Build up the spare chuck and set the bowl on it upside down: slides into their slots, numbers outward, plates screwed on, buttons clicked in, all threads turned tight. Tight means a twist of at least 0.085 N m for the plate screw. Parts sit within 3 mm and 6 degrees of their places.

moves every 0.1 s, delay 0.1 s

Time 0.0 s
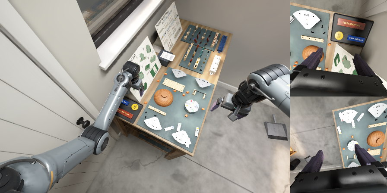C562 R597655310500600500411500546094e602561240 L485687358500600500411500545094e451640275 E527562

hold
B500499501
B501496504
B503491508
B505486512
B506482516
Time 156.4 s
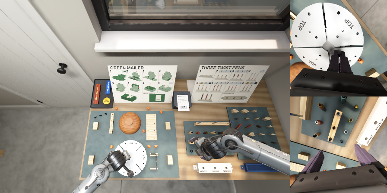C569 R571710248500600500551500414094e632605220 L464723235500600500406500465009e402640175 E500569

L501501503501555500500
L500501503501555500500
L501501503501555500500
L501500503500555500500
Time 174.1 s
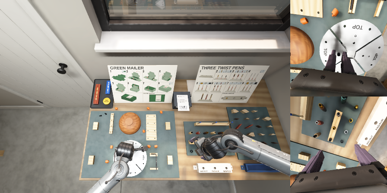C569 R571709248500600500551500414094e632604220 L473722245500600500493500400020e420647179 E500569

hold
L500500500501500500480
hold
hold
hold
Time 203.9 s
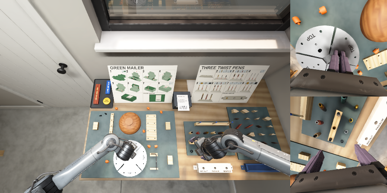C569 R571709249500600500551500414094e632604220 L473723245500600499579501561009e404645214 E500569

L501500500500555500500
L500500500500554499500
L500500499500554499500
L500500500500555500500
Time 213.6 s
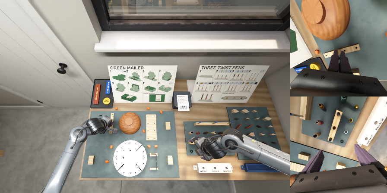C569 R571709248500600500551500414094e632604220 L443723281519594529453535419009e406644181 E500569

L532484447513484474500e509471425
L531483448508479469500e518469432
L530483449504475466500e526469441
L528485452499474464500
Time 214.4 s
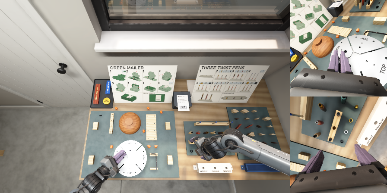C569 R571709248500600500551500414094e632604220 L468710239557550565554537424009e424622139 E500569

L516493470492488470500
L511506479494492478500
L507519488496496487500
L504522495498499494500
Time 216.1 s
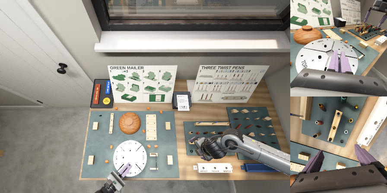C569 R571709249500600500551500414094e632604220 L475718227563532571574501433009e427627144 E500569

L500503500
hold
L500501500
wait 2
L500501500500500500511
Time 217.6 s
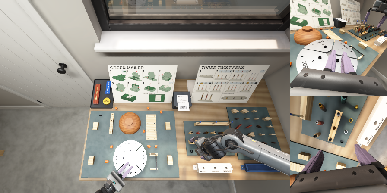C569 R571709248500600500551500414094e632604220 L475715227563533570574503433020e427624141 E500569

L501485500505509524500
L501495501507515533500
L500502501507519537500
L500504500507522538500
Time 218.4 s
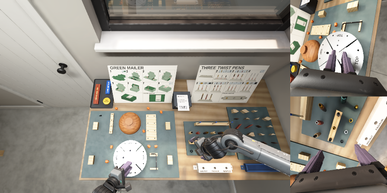C569 R571709249500600500551500414094e632604220 L474714227539581544491551414020e427616135 E500569

L498505499484513525500
L499504498484508519500
L499503498486504514500e522519515
L499503498488501511500
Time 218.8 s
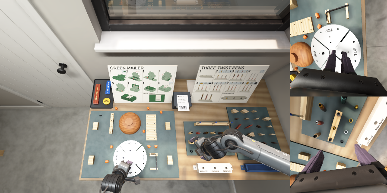C569 R571710248500600500551500414094e632605220 L474716226517597520467524409020e436623140 E500569

L500502499489500511500
L499502499489501511500e502532536
L499505498490501509500
L499508499492500506500
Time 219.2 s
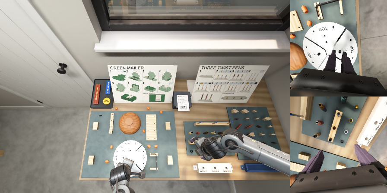C569 R571709249500600500551500414094e632604220 L474716226504600504464505407020e438635153 E500569

L498507500496500504500
hold
hold
hold
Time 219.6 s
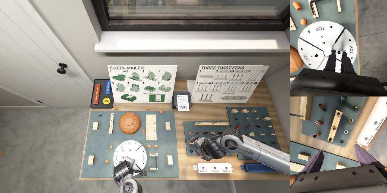C569 R571710248500600500551500414094e632605220 L474718225500600501464501407020e439638157 E500569

hold
hold
L499503499
L499507499499500501500
L500509499
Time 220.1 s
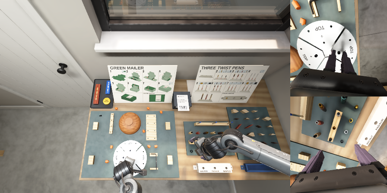C569 R571710248500600500551500414094e632605220 L473720225500600500464500407020e439638157 E500569

L501508500
hold
L500501500
hold
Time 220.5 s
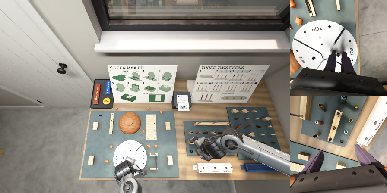C569 R571710249500600500551500414094e632604220 L473722225500600500464499407020e440638157 E500569

L500500500500500499480
hold
L500500500500500500500
hold
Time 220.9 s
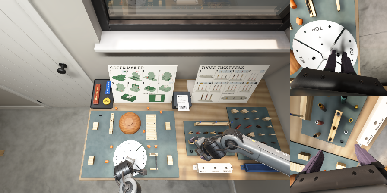C569 R571710248500600500551500414094e632604220 L474722225500600499464500407012e440637156 E500569

hold
hold
L499500500500512500500
L500500501500535500500
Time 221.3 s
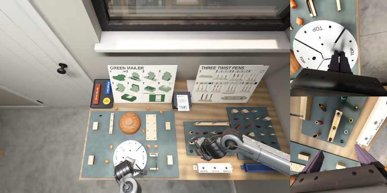C569 R571710248500600500551500414094e632605220 L474722225500600500458500409008e438638157 E500569

L500500501500550500500
L499500501500554500500e453510524
L500500501501555500500
L500500501501555500500
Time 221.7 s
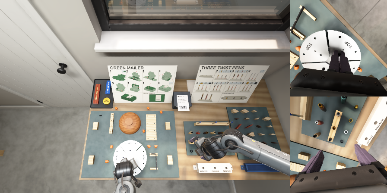C569 R571710248500600500551500414094e632604220 L473722225500600500406500467008e419642167 E500569

L500500501500555500500
L500500501500554500500
L500500501500555500500
L500500501500555500500
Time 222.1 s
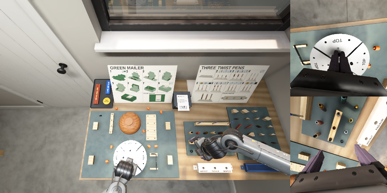C569 R571709248500600500551500414094e632604220 L473722225499600500412500547008e406642175 E500569

L501500501500555499500
L501500501500555499500
L501500501501555500500
L501500501500554500500
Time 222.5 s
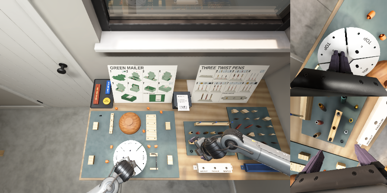C569 R571709248500600500551500414094e632604220 L473722225500600500477499597008e399641181 E500569

L501500500500554500500
L501500500500554499500
L501500500500554499500
L501500500500554500500
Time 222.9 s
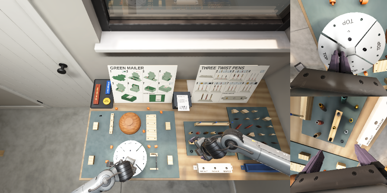C569 R571709248500600500551500414094e632604220 L473722225500600500556500583008e396641186 E500569

L501500500500555500500
L500500500500554500500
L500500500500554500500e499502516
L500500501500554500500
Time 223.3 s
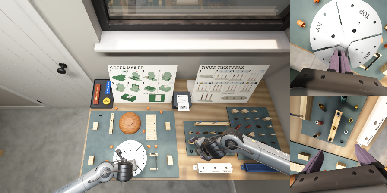C569 R571709249500600500551500414094e632605220 L473722226500600501599500514008e395641195 E500569

L501500500499551500500
L500501500499547500500
L500501500500534500512
L500500500500515500500
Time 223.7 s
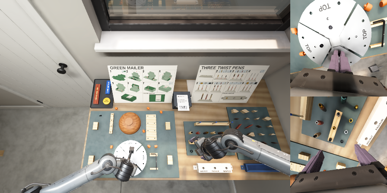C569 R571709249500600500551500414094e632604220 L473722226500600500585500448008e395642204 E500569

L500500500500503500500
hold
hold
hold
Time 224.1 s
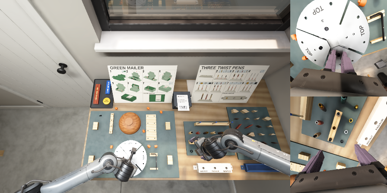C569 R571709249500600500551500414094e632604220 L473722226500600500584500445020e395642205 E500569

L500500500500487500500
L500500500500465500500
L501500499500450500500
L500500500500446500500
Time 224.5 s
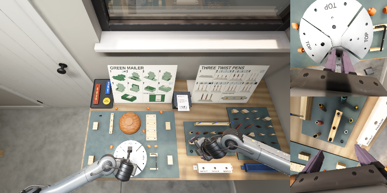C569 R571709248500600500551500414094e632604220 L474722225500600500599500487020e395642197 E500569

L500500501500446500500
L500500500500446500500
L500500500501446500500
L500500501501445500500
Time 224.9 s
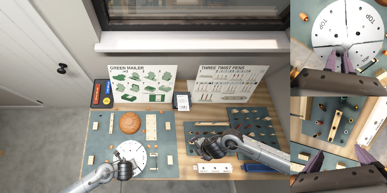C569 R571709248500600500551500414094e632604220 L474722225500600500576500565020e396641188 E500569

L499500501500445500500
L500500500500446500500
L500499500500446501500
L500499501500446501500e509501488
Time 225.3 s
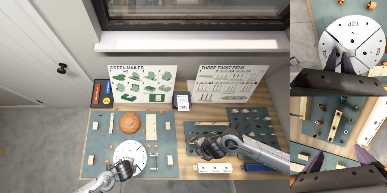C569 R571709249500600500551500414094e632604220 L473722226500600500503500600020e398641182 E500569

L500500500500446500500
L500501500501446500500
L499501501501446501500
L500500500500446500500
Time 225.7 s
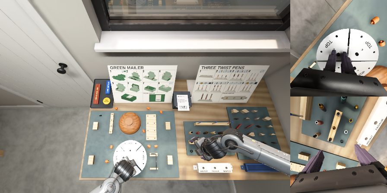C569 R571709249500600500551500414094e632604220 L473722226500600500428500569020e404641177 E500569

L501500499500446500500
L500500500500446501500e524503486
L500499501500446500500
L500500500500445500500
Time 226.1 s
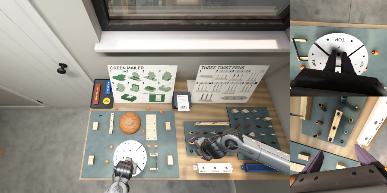C569 R571709249500600500551500414094e632604220 L474722226500600500400500493020e415642169 E500569

L499500500500446501500
L500500501500446501500
L500500500500448500500
L500500499500453500500e540490482
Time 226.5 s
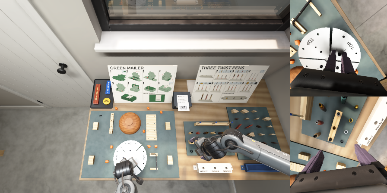C569 R571710248500600500551500414094e632605220 L474722226501600499437500422020e433639159 E500569

L499500500500466501500
L499500501500485501500
hold
hold
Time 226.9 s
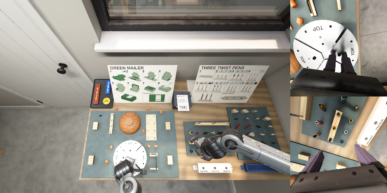C569 R571709248500600500551500414094e632604220 L473722225500600499464499407020e440638157 E500569

hold
L500500500500500500480
hold
hold
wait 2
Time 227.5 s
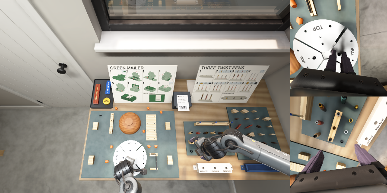C569 R571709248500600500551500414094e632604220 L473722225500600499464499407009e440638157 E500569

hold
L501500500501513500500
L501500501501535500500
L500500501500549500500
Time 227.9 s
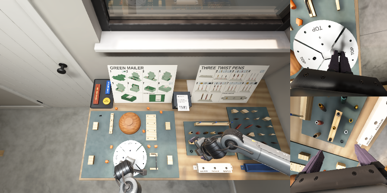C569 R571709248500600500551500414094e632604220 L473722225500600500450500413008e434639159 E500569

L500501501499554500500e454510524
L500500500500555500500
L500500500500555500500
L500501500500555500500
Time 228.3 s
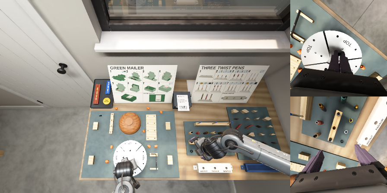C569 R571710249500600500551500414094e632604220 L473722226500600500403500477008e415642169 E500569

L500501500500554500500
L500501500500554500500
L500501500500555500500
L500501500500555500500
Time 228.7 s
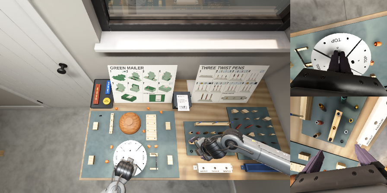C569 R571710249500600500551500414094e632604220 L473722226500600500417500556008e405642176 E500569

L500501500500555500500
L500501500500555500500
L500501500500554500500
L500501500500554500500
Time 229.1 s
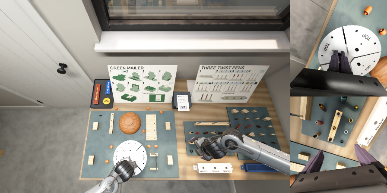C569 R571710248500600500551500414094e632604220 L474722225500600500487500599008e399641181 E500569

L500501501500555500500
L500501501500555500500
L500501501500554500500
L500501501500555500500
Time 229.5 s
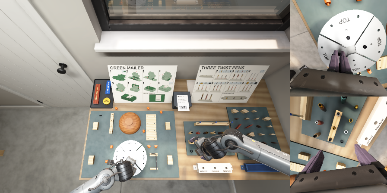C569 R571710248500600500551500414094e632604220 L473722225500600500564500577008e396641188 E500569

L500501501500555500500e497502517
L500501501500554499500
L500501501500554499500
L500501501500553500500
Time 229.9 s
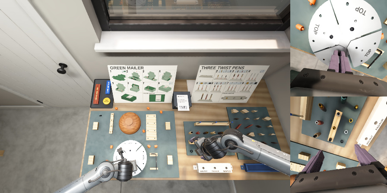C569 R571710248500600500551500414094e632604220 L473722225501600500600499504008e395642196 E500569

L501501501500548500500
L500501501500534500512
L500501501500516500500
hold
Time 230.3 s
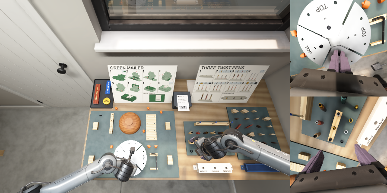C569 R571709249500600500551500414094e632604220 L473722225500600499584500446008e395642204 E500569

hold
hold
L502499500
L502499500500487500500
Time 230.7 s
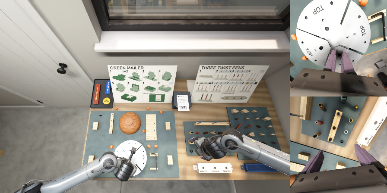C569 R571709248500600500551500414094e632604220 L473722226500600500584500445020e395642205 E500569

L501500500500465500500
L500500499500451500500
L500500500501446500500e498497473
L500500500501445500500
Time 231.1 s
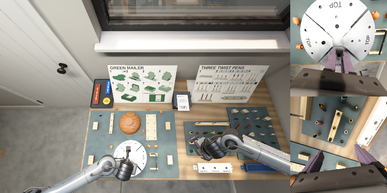C569 R571709248500600500551500414094e632604220 L473722226500600499600500497020e396642194 E500569

L499500500500446500500
L500499501500446500500
L501500500501445500500
L500500500501446500500
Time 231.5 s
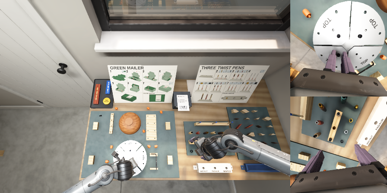C569 R571709249500600500551500414094e632604220 L473722225500600500568500573020e397641186 E500569

L499500501500446500500
L501500500500446500500
L501500500500446501500
L499500501500446501500
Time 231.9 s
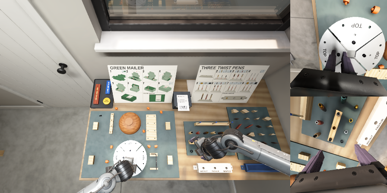C569 R571709248500600500551500414094e632604220 L474722225500600500493500600020e400641180 E500569

L500500500500446500500
L500500500500446500500
L500500501501445500500
L500500501501446500500
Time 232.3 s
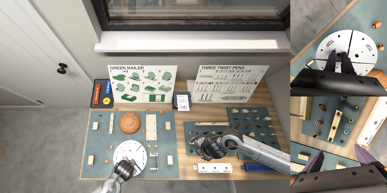C569 R571709248500600500551500414094e632604220 L474722226500600500421500561020e406642175 E500569

L499500500500446500500e525502485
L500500500499446500500
L500500500500446501500
L500500500500446501500
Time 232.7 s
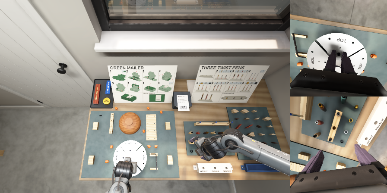C569 R571709248500600500551500414094e632604220 L473722226501600500402500483020e419642167 E500569

L500500500500446500500
L500501499500448500500
L499501500500453501500
L499500500500466501500
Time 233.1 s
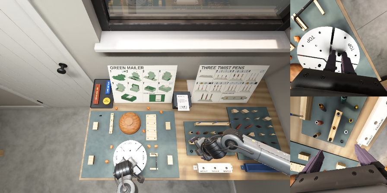C569 R571709248500600500551500414094e632604220 L473722225500600500445500417020e438638157 E500569

L500500500500485501500
hold
L500500501501500500500
hold
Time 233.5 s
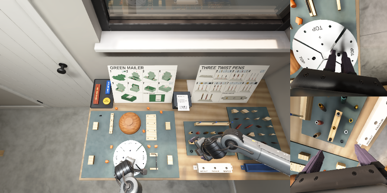C569 R571709249500600500551500414094e632604220 L473722226500600500464499407020e441637156 E500569

hold
hold
L500500500500501500480
hold
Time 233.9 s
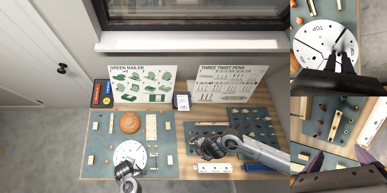C569 R571709248500600500551500414094e632604220 L473722225500600500464500407020e441637156 E500569

hold
hold
hold
hold
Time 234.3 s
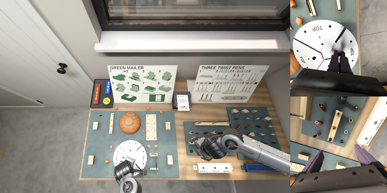C569 R571709248500600500551500414094e632604220 L473722225500600500464500407009e441637156 E500569

L500500501500512500500
L500500501500534500500
L500500501500550500500e455512521
L500500500500555500500
